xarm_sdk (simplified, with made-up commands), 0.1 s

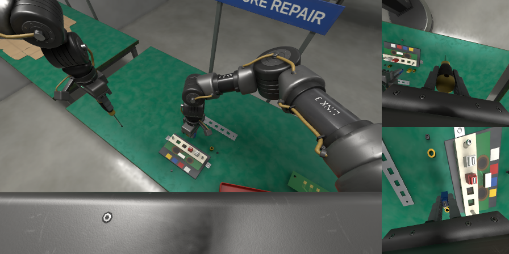R 471 -12 850, 0 0 -100, -81 59 0, 15. L 472 300 1074, -1 0 -100, 60 80 0, 32. Base. Head 0 60. Camera 118 -1 1527, 50 0 -87, 0 -100 0
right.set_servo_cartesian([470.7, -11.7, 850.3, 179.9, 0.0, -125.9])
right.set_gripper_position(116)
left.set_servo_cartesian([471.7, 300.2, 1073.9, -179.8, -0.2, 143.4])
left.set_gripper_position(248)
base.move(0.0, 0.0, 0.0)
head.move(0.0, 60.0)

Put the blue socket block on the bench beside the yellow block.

right.set_servo_cartesian([476.6, -16.9, 830.1, 180.1, 0.2, -125.9])
right.set_gripper_position(70)
left.set_servo_cartesian([471.1, 300.9, 1074.2, -179.7, -0.2, 143.4])
left.set_gripper_position(0)
base.move(0.1, 0.0, 0.0)
